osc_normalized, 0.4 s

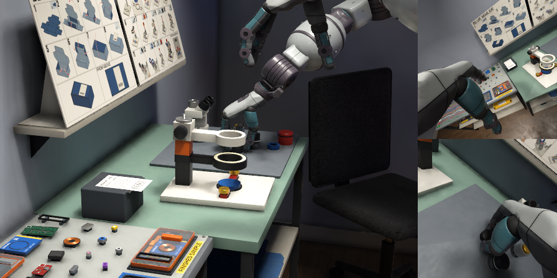R 780 -242 29, 0 0 -100, 99 10 0, 14, tips 21 33 153, 23 82 155, 9 54 88. L 567 445 426, 0 0 -100, -100 0 0, 119, tips 22 14 152, 30 -130 154, 6 -130 154. Base. Camera 436 1715 662, 21 -93 -30, -98 -22 1

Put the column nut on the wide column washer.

[0.000, 0.004, 0.024, 0.000, 0.000, 0.000, 0.99, 0.000, 0.000, 0.000, 0.000, 0.000, 0.000, 0.000, 0.000, -0.028, 0.000, 0.000, 0.000, 0.000, 0.000, 0.000, -1.00, 0.000, 0.000, 0.000, 0.000, 0.000, 0.000, 0.000, 0.000, 0.000, 0.000, 0.000, 0.000]
